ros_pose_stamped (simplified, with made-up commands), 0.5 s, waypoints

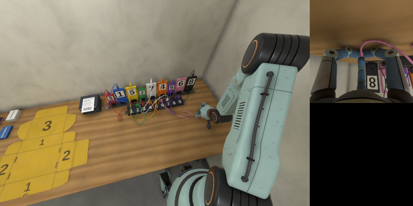R 395 -236 788, 60 -13 -79, 57 76 30, 8, tips 0 -12 131, 11 6 132, -10 6 132. Base. Camera 43 193 1509, 56 -14 -82, -24 -97 0
pose: {position: {x: 0.3947, y: -0.2359, z: 0.7880}, orientation: {x: 0.342, y: 0.883, z: 0.048, w: 0.320}}
gripper: {position: 0.0079}
thumb: {thumb_x: 0.0000, thumb_y: -0.0120, thumb_z: 0.1315}
index: {index_x: 0.0109, index_y: 0.0064, index_z: 0.1320}
middle: {middle_x: -0.0097, middle_y: 0.0057, middle_z: 0.1316}
base: {forward: 0.0000, left: 0.0000, turn_left: 0.000}

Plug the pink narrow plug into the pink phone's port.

pose: {position: {x: 0.3947, y: -0.2354, z: 0.7934}, orientation: {x: 0.342, y: 0.883, z: 0.048, w: 0.318}}
gripper: {position: 0.0260}
thumb: {thumb_x: 0.0000, thumb_y: -0.0210, thumb_z: 0.1324}
index: {index_x: 0.0188, index_y: 0.0103, index_z: 0.1326}
middle: {middle_x: -0.0175, middle_y: 0.0098, middle_z: 0.1325}
